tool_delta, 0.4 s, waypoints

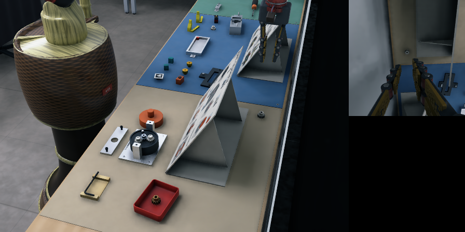R 301 670 1222, 0 100 -1, -95 0 31, 26. Base. Camera 933, -1 60 80, 100 2 0

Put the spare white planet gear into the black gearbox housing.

R489497670500499500500 B500500500
